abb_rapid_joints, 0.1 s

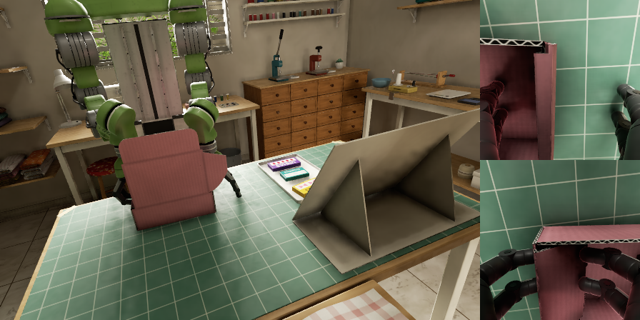R joints -20 -16 66 60 128 141 55, 459 -51 39, 0 4 -100, -2 100 4, 40, tips 18 -28 131, 18 28 131, -18 28 130, -18 -29 131. L joints -6 -14 59 62 128 137 46, 486 152 14, 1 0 -100, -2 100 0, 126, tips 19 74 146, 18 -74 147, -18 -74 146, -18 74 146. Torso joints 735. Base. Camera 1206 88 453, -89 19 -41, 25 96 -9
T_ROB_R: MoveAbsJ [-19.7,-16.3,66.2,60.2,127.9,140.5,55.0], vmax, fine, tool0;
T_ROB_R: g_MoveTo 39.9;
T_ROB_R: Set_thumb [18.3,-27.8,130.7];
T_ROB_R: Set_index [18.4,28.2,130.8];
T_ROB_R: Set_middle [-18.4,27.7,130.5];
T_ROB_R: Set_ring [-18.4,-28.5,130.9];
T_ROB_L: MoveAbsJ [-6.3,-13.6,59.5,62.0,128.3,137.0,45.9], vmax, fine, tool0;
T_ROB_L: g_MoveTo 126.1;
T_ROB_L: Set_thumb [18.9,74.1,146.0];
T_ROB_L: Set_index [18.4,-74.0,146.8];
T_ROB_L: Set_middle [-18.4,-74.0,146.3];
T_ROB_L: Set_ring [-18.4,74.0,146.5];
Set_torso [734.7];
Set_base [0.0,0.0,0.0];

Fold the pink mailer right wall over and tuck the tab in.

T_ROB_R: MoveAbsJ [-20.8,-15.3,64.7,59.5,127.3,139.4,56.4], vmax, fine, tool0;
T_ROB_R: g_MoveTo 37.7;
T_ROB_R: Set_thumb [18.8,-25.3,130.6];
T_ROB_R: Set_index [18.4,28.0,130.9];
T_ROB_R: Set_middle [-18.4,27.9,130.6];
T_ROB_R: Set_ring [-18.4,-26.3,130.4];
T_ROB_L: MoveAbsJ [-8.6,-13.4,57.8,61.4,125.8,135.1,48.6], vmax, fine, tool0;
T_ROB_L: g_MoveTo 117.6;
T_ROB_L: Set_thumb [18.4,74.3,146.5];
T_ROB_L: Set_index [18.4,-64.0,149.8];
T_ROB_L: Set_middle [-18.4,-73.7,146.6];
T_ROB_L: Set_ring [-18.4,74.5,146.3];
Set_torso [733.6];
